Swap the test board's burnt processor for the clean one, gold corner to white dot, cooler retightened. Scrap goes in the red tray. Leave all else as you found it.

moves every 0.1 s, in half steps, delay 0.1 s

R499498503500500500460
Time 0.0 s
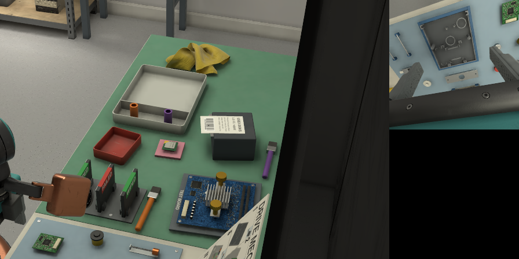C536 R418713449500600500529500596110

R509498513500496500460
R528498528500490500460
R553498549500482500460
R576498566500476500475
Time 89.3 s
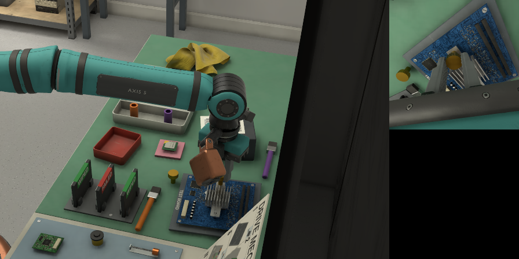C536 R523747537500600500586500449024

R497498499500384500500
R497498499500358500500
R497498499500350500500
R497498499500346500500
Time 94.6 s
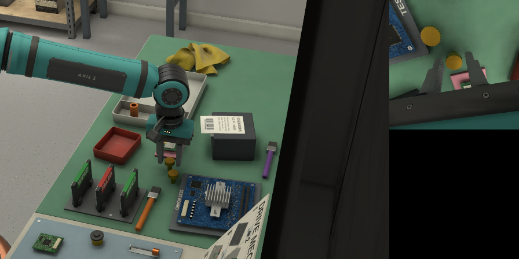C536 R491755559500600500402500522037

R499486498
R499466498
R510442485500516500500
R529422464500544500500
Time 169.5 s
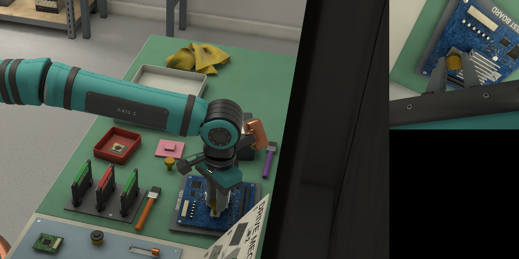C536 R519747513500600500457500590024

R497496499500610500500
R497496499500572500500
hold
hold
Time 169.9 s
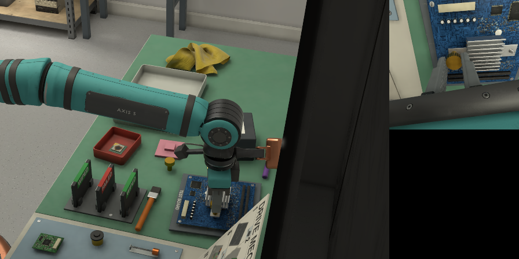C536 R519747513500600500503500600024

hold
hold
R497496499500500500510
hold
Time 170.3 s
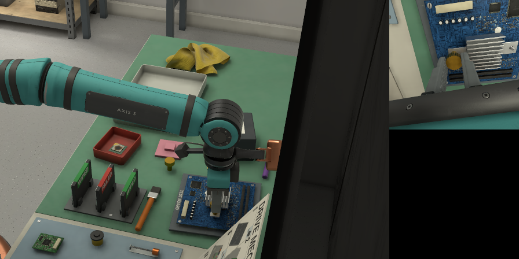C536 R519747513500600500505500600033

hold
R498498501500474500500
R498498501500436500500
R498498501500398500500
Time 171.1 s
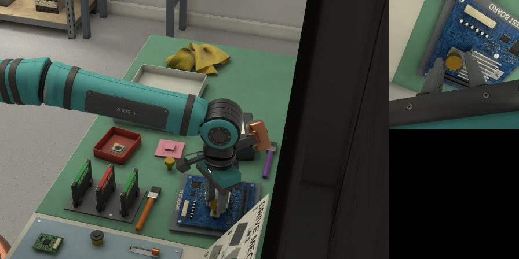C536 R519747513500600499433501574034

R497496499501366502500
R499496498501366502500
R499496498501366502500
R500498500500366500500
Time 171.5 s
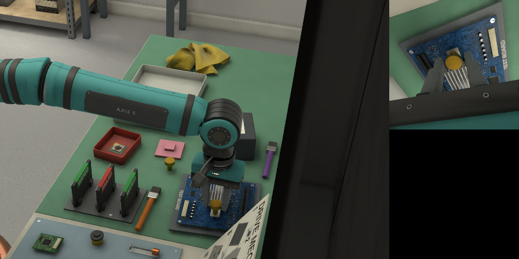C536 R519747513500600500401500511034

R498498501500366500500
R498498501500366500500
R497496499501366502500
R497496499501390502500
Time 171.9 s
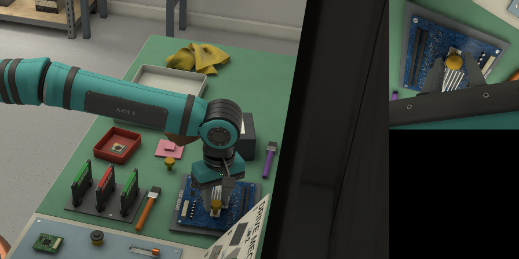C536 R519747513500600500418500443034

R497498499500428500500
R497498499500466500500
R497498499500488500467
hold
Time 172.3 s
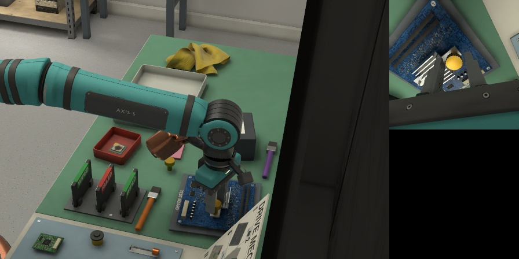C536 R519747513500600500440500420034

hold
hold
hold
R498498501500526500500
R498498501500566500500
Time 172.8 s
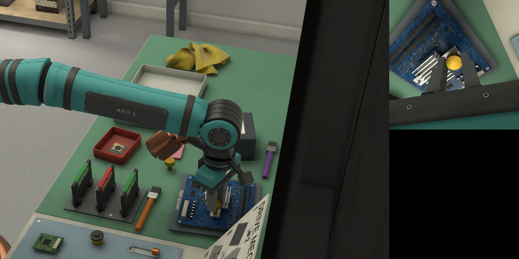C536 R519747513500600500440500420024

R498498501500602500500
R497498499500624500500
R497498499500630500500
R497498499500634500500
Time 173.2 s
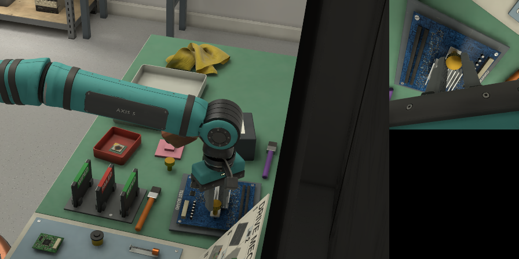C536 R519747513500600500408500460024

R497498499500634500500
R497498499500634500500
R497498499500634500500
R497498499500634500500
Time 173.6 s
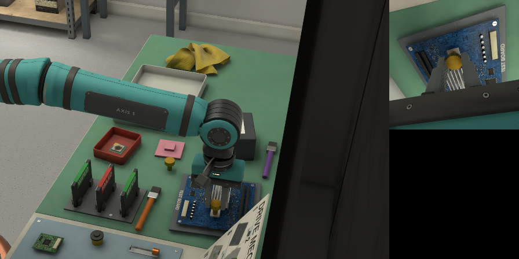C536 R519747513500600500408500539024

R497498499500634500500
R497498499500634500500
R497498499500636500500
R498498501500634500500
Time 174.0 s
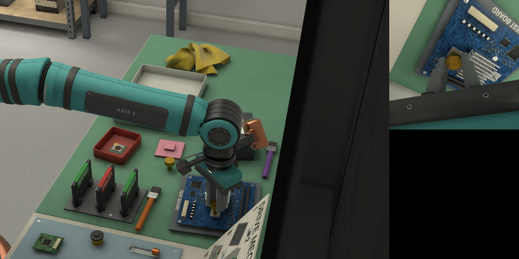C536 R519747513500600500457500590024

R498498501500610500500
R498498501500570500500
hold
hold
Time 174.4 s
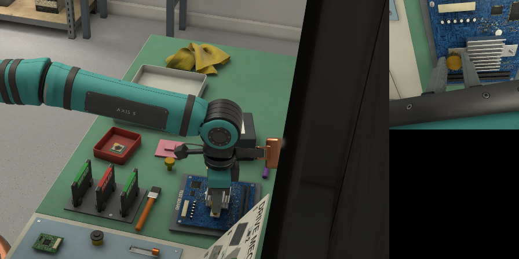C536 R519747513500600500503500600024

hold
hold
R497498499500500500510
hold
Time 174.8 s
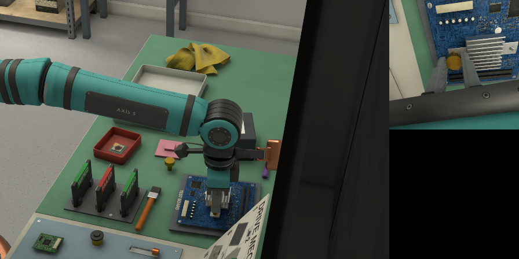C536 R519747513500600500504500600026

hold
R497496499500476500500
R497496499500436500500
R497496499500400500500
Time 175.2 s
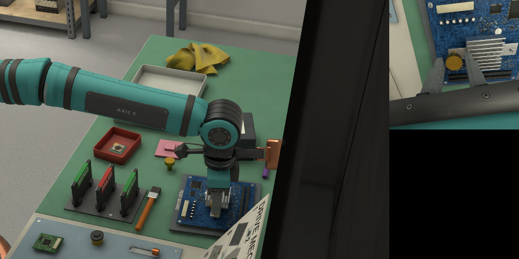C536 R519747513500600500494500600034

R498496501500378500500
R498496501500368500500
R498498501500366500500
R499498498501366502500
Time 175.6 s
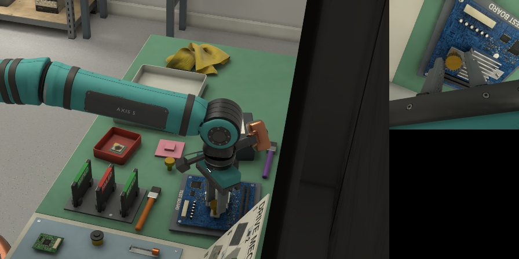C536 R519747513500600499440501580034

R499498498501366502500
R499496498501366502500
R497498499501364502500
R497496499500364500500
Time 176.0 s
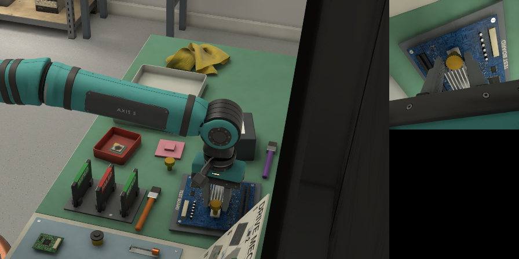C536 R519747513500600500401500511034

R497498499500366500500
R497498499500366500500
R497498499501366502500
R498496501501390502500
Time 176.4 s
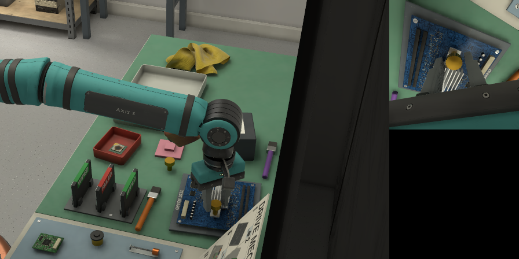C536 R519747513500600500418500442034

R498496501500430500500
hold
R497498499500490500467
hold
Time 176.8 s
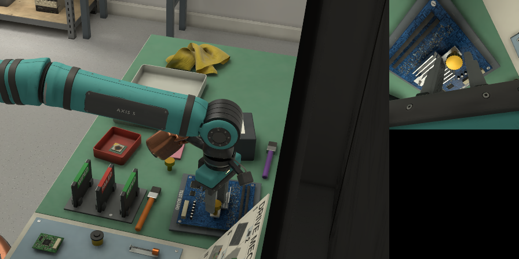C536 R519747513500600500439500420030

hold
R499498498500500500500
hold
R499498498500524500500
R497498499500564500500
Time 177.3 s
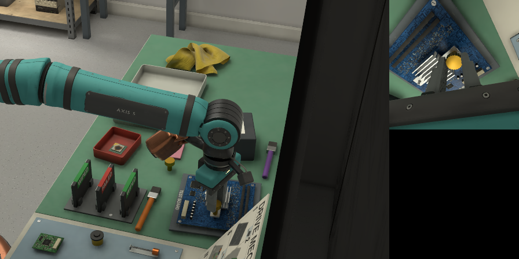C536 R519747513500600500438500421023

R497498499500602500500
R497498499500624500500
R497498499500632500500
R497498499500634500500
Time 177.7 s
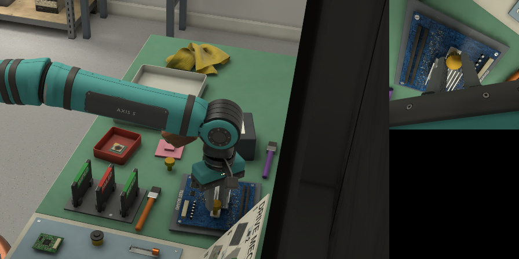C536 R519747513500600500408500460023

R497498499500634500500
R497498499500634500500
R497498499500634500500
R497498499500634500500
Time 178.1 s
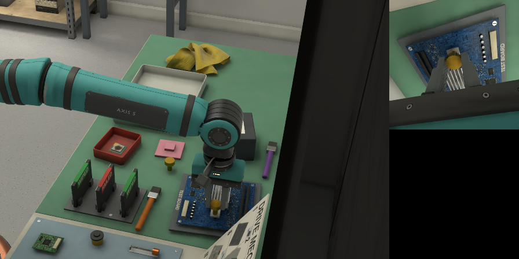C536 R519747513500600500408500539023

R497498499500634500500
R497498499500634500500
R497498499500636500500
R497498499500636500500
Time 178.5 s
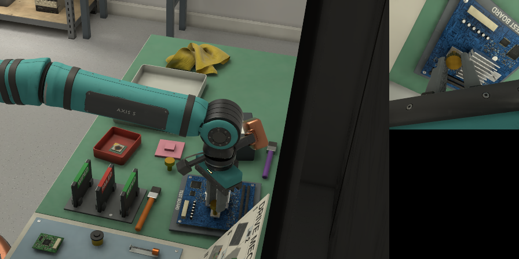C536 R519747513500600500457500590023

R497498499500610500500
R497498499500570500500
hold
hold
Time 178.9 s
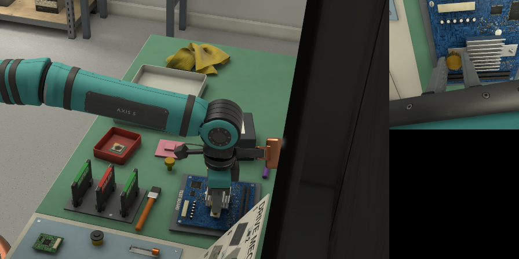C536 R519747513500600500503500600023

hold
hold
R497498499500500500514
hold
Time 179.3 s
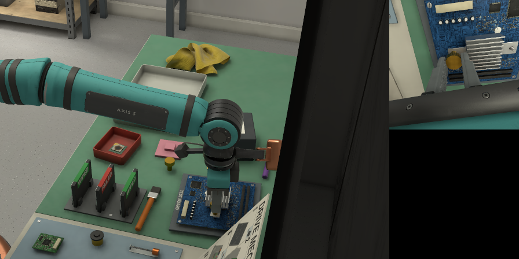C536 R519747513500600500504500600036

hold
R497486499
R496468502
R486456521500482500500
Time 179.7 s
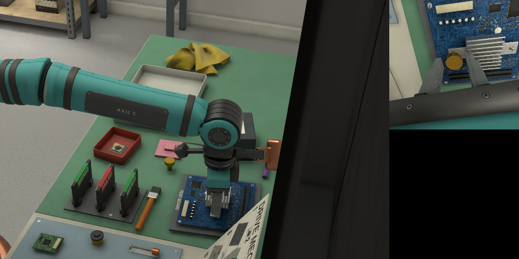C536 R519746513500600500504500600037

R466456552500452500500
R448466585500422500500
R434476606500402500500
R430486615500394500500
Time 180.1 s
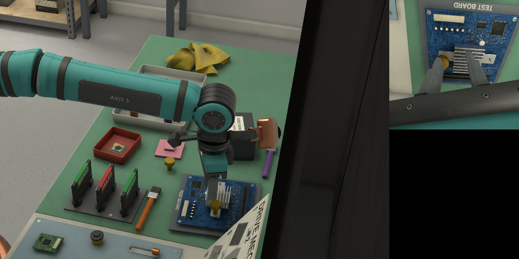C536 R513741523500600500472500596037

R427492618500390500500
R426498621501388502500
R426504621501388502500
R427512618503390501500
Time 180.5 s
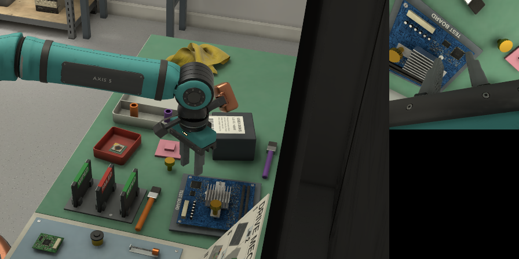C536 R502740541500600499423501564037

R430522612503396501500
R441532593503414501500
R458540566501440502500
R474536536501464502500
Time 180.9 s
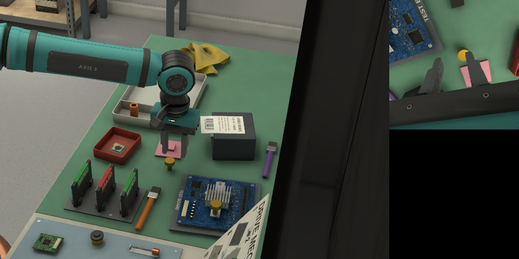C536 R493745557500600500402500519037

hold
R494508506
hold
hold
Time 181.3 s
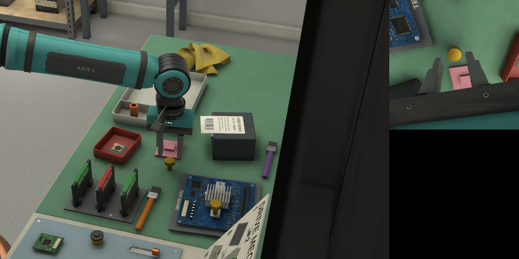C536 R491748559500600500401500512037

hold
R497500499
R497512499
R497526499
R497536499
R497536499
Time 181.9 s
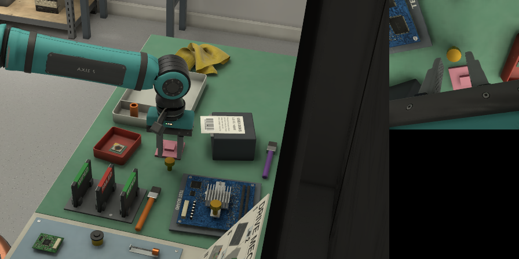C536 R491750559499600500401499512037

R497526499
hold
hold
R499500498500500500463
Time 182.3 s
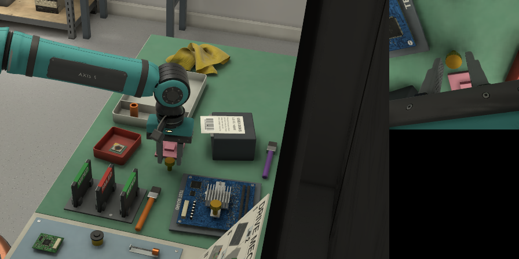C536 R491755559499600500401499512037

R499498498
hold
hold
hold
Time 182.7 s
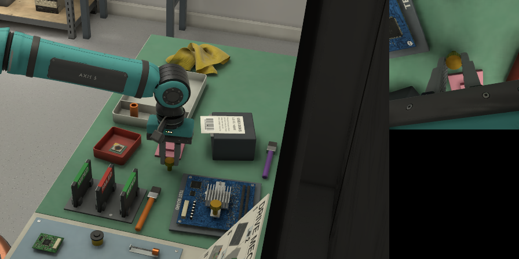C536 R491755559499600500401499512024

hold
R499478498501498497500
R503456494501492497500
R522432482501466497500
R545420465500436500500
R570430449500406500500
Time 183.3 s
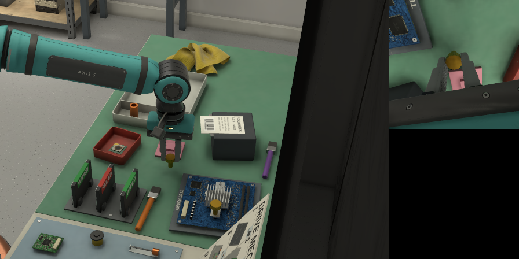C536 R493749558501600500400501503024

R585450439498386501500
R594470434498374501500
R595486431498368501500
R595496431500370500500
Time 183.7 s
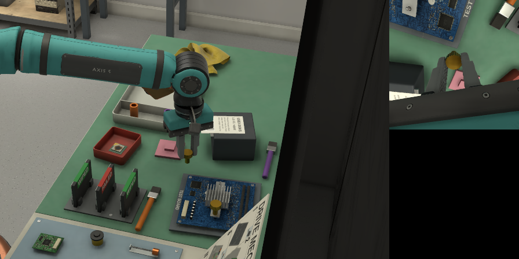C536 R506741549500600500416500446024

R590504434500376500500
R573512445499398498500
R555516459499422498500
R532514474499454498500
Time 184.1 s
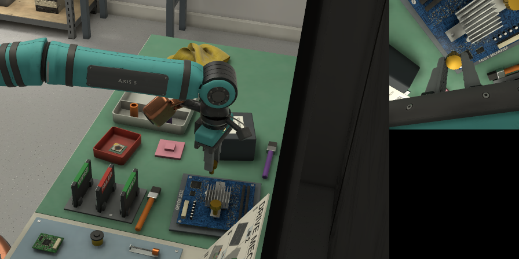C536 R520742540499600501464500407024

R514506488499476498500
hold
R499498498
hold
